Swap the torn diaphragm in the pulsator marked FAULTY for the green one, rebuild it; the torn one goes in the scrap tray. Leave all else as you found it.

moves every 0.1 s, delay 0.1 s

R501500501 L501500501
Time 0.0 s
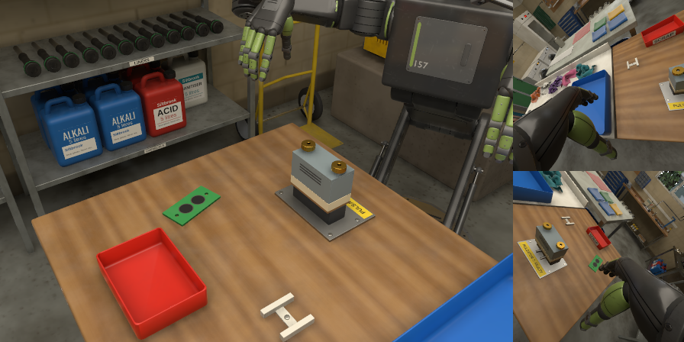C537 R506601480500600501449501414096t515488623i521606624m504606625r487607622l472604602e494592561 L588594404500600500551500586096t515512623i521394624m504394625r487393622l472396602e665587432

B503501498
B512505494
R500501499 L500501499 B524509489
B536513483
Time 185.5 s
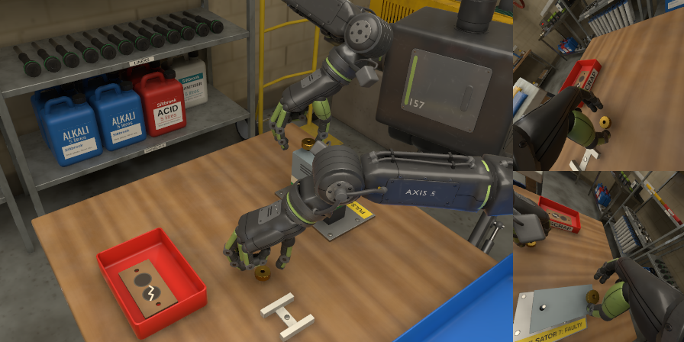C537 R517621438501600500400501497050t513513624i524578626m506577625r490541564l478539559e500558500 L499645388501600500599499490046t515483624i524423626m506422625r490460566l479460560e597601383

R487500490500489501500t503506500r500499501
R486500497500488501500
R487501503499489501500t499508500
R491501509499489500500t497508499 L501500501
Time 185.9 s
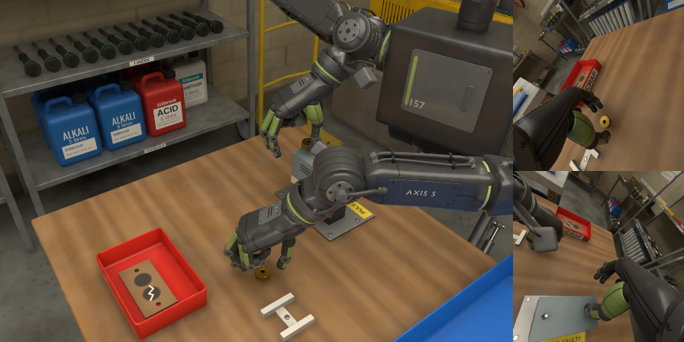C537 R512621434500600500402500481049t520514625i524578626m506577625r490540566l478539559e497561505 L499646388501600500600499490046t515483624i524423626m506423625r490460566l479460560e597601383

R496501513500488500500t494506499
R503501513500488500500t493501499e496502520
R510501511500488500500t493497500
R515501507500488500500t495494501
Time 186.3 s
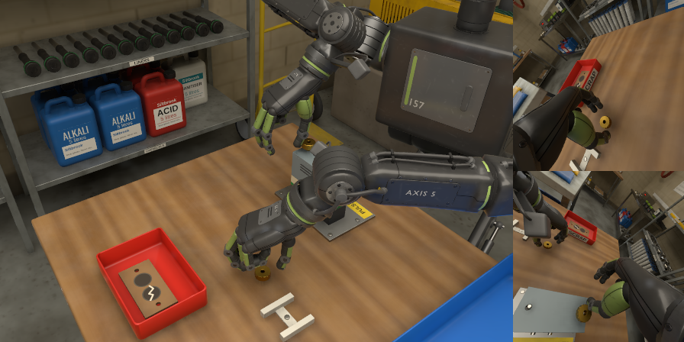C537 R511621439501600499406500465038t515524623i524578626m506577625r490540566l478539559e494562513 L499645388501600500599499490046t515483624i524423626m506423625r490460566l479460560e597601383

R517501501500488501500t498492501
R517501494500488501500t501491501
R516501488500489500500t503491501
R510501484500492499500t507493501
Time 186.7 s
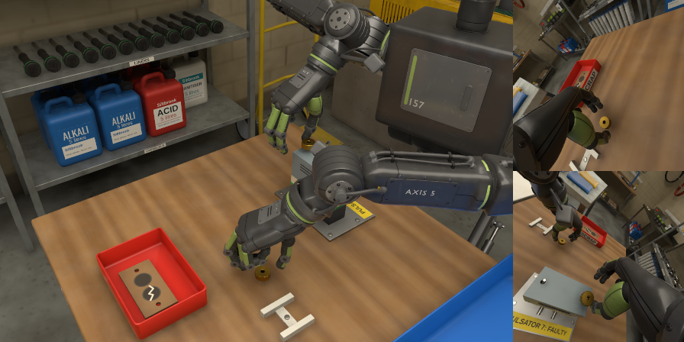C537 R517621438500600500414500449045t507517624i524578626m506577625r490540566l478539559e494563512 L499645388501600500599499490046t515483624i524423626m506423625r490460566l479460560e597601383

R503500483t509498501
R495500486t509502501
R490500490t507506500
R486500496t503509500
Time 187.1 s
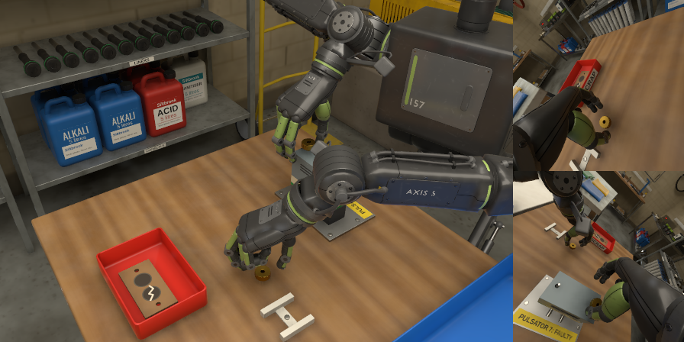C537 R517621432501600500417501444054t517509625i524578626m506577625r490540566l478539559e494563509 L499645388501600500600499490046t515483624i524423626m506423625r490460566l479460560e597601383

R485501502t500508500
R488501509t497508500
R492501514500500501500t493506499
R499501516t491502499
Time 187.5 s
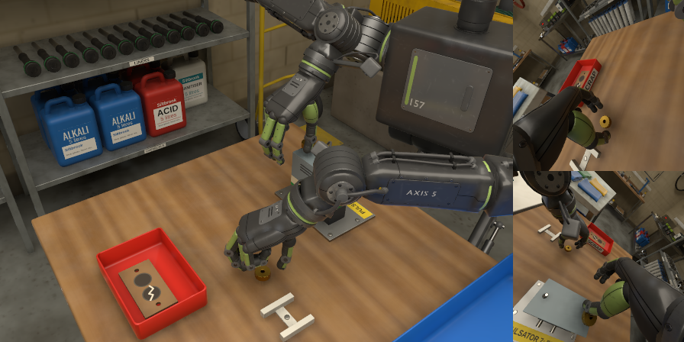C537 R512621433501600499417501445042t523520625i524578626m506577625r490540566l478539559e493566514 L499646388501600500600499490046t515483624i524423626m506423625r490460566l479460560e597601383

R505501516t491497500
R511501512t493493501
R516501507t496491501e504493499
R517501500t499490501
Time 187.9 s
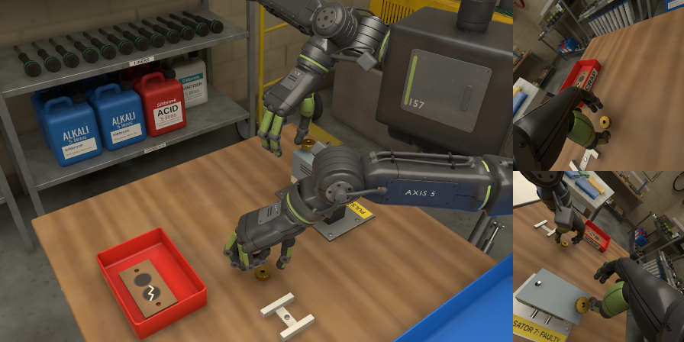C537 R513621438500600499417500445038t511524623i524578626m506577625r490540566l478539559e493565517 L499646388501600500599499490046t515483624i524423626m506423625r490460566l479460560e597602383

R516501494t502490501
R512501489t505492501
R506501485t508496501
R499501485t509501500
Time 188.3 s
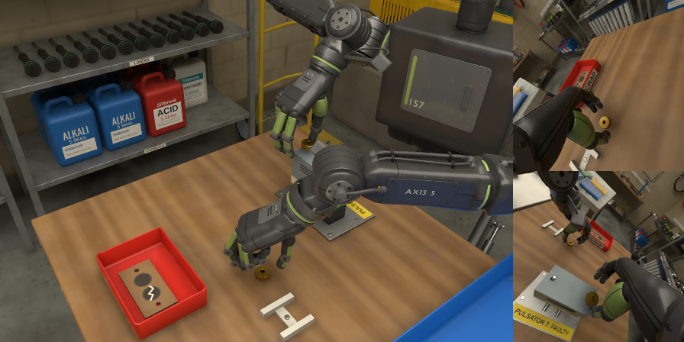C537 R518621436500600500417500444052t509510624i524578626m506577625r490540566l478539559e495563511 L499645388501600500599499490046t515483624i524423626m506423625r490460566l479460560e597601383

R493500488t508505500
R488500493t505508500
R485500499t502510500
R486501505t499511500
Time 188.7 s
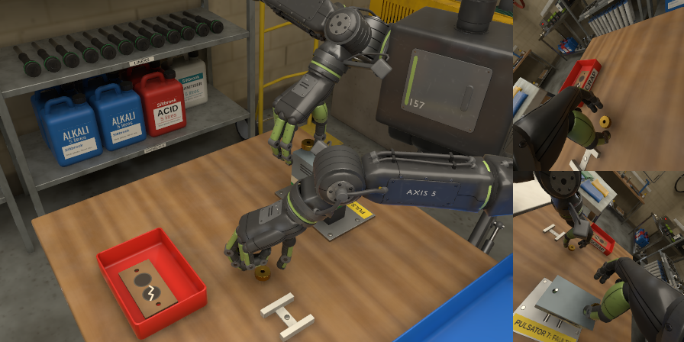C537 R515621431500600500417500444053t520509625i524578626m506577625r490540566l478539559e494564510 L499645388501600500600499490046t515483624i524423626m506423625r490460566l479460560e597601383

R489501511t495509499
R495501516t492505499
R502501517t491501500
R509501514t492497500
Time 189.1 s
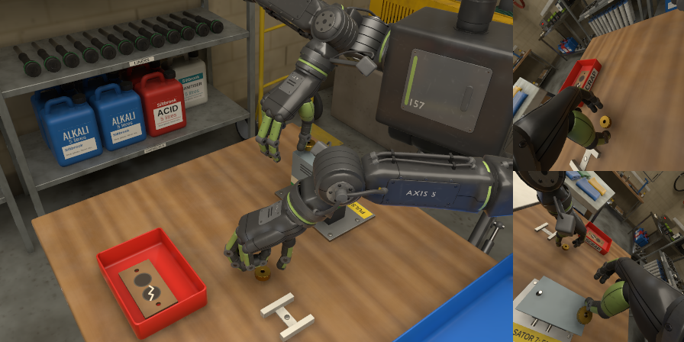C537 R511621435500600499417500445038t519524623i524578626m506577625r490540566l478539559e492566516 L499646388501600500599499490046t515483624i524423626m506423625r490460566l479460560e597602383

R514501510t494493501e503494502
R517501504t497490501
R517501497t500489502
R514501491t503490501
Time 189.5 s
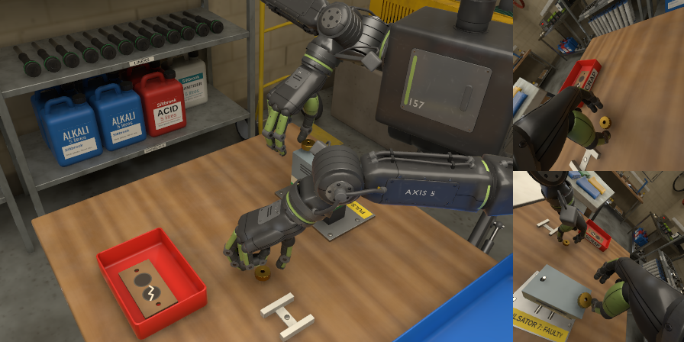C537 R516621439500600500417500445042t508521623i524578626m506577625r490540566l478539559e494564515 L499645388501600500599499490046t515483624i524423626m506423625r490460566l479460560e597601383

R509501486t507494501
R502501485t509498501
R496500486t509503501
R490500490t507506500
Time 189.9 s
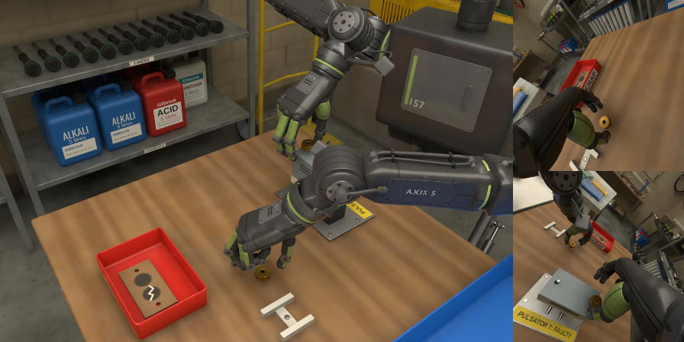C537 R518621433500600500417500444055t513507625i524578626m506577625r490540566l478539559e495563509 L499645388501600500599499490046t515483624i524423626m506423625r490460566l479460560e597601383

R486501495t504509500
R489501499t501511500
Rt497510500
Rt495508499
